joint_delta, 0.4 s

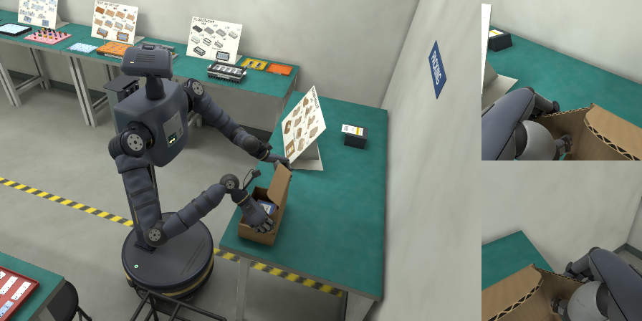R joints 40 29 -41 112 9 -87 105, 619 -141 956, 47 43 -77, 68 -74 0, 2, tips 15 39 123, 21 55 124, 5 57 124, -12 58 121, -28 59 110. L joints 38 19 -44 113 -4 -99 110, 599 110 954, 54 -35 -77, -55 -83 0, 3, tips 15 -40 123, 24 -55 125, 4 -60 125, -12 -63 123, -28 -56 109. Torso joints 680. Base. Camera 801 -969 1956, -28 71 -65, 92 40 5

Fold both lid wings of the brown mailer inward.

R499582532481682661337519t500490501i500509501m500508501r500507500l501509500 L487598545525669659378519t500510501i500490500m500492500r501495500l500489500 B500500500
